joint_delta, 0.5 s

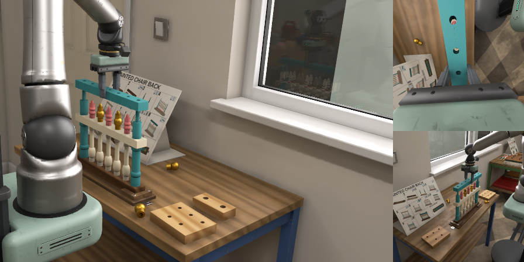R joints -75 15 -43 108 12 62 117, 391 275 299, 0 0 -100, -100 0 0, 38. Torso joints 492. Base. Camera -441 -921 657, 68 66 -31, 71 -70 7

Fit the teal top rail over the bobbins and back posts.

R504518502519517470485490 B500500500
